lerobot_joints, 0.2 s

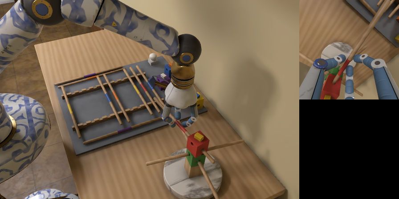R joints 14 44 -11 74 9 63 -33, 586 -195 162, -1 1 -100, 99 12 -1, 22, tips 0 -17 148, 16 11 147, -16 11 147. Torso joints 574. Base. Camera 272 -706 807, 29 67 -68, 92 -40 0
{"j1.pos": 13.8, "j2.pos": 44.3, "j3.pos": -11.1, "j4.pos": 73.8, "j5.pos": 8.8, "j6.pos": 63.2, "j7.pos": -32.9, "grip.pos": 15, "thumb_x.pos": 0.0, "thumb_y.pos": -17.5, "thumb_z.pos": 147.7, "index_x.pos": 15.8, "index_y.pos": 10.9, "index_z.pos": 146.8, "middle_x.pos": -16.4, "middle_y.pos": 11.0, "middle_z.pos": 147.1, "t1.pos": 573.9, "forward.pos": 0.0, "left.pos": 0.0, "turn_left.pos": 0.0}

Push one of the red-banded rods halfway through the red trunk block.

{"j1.pos": 9.4, "j2.pos": 41.2, "j3.pos": -10.9, "j4.pos": 79.5, "j5.pos": 8.4, "j6.pos": 60.5, "j7.pos": -29.0, "grip.pos": 16, "thumb_x.pos": 0.0, "thumb_y.pos": -19.5, "thumb_z.pos": 146.7, "index_x.pos": 16.8, "index_y.pos": 10.3, "index_z.pos": 146.9, "middle_x.pos": -16.5, "middle_y.pos": 10.4, "middle_z.pos": 147.1, "t1.pos": 573.9, "forward.pos": 0.1, "left.pos": -0.2, "turn_left.pos": 0.0}
